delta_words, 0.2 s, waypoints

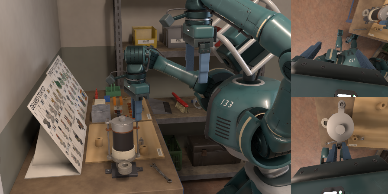R -34 416 1050, 0 100 0, -39 0 92, 17. L 127 208 825, 0 100 0, -14 0 99, 110. Base. Camera 625, 0 32 95, 100 1 0

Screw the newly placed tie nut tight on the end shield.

R right 0 ccw 21 L up 1 B500500500
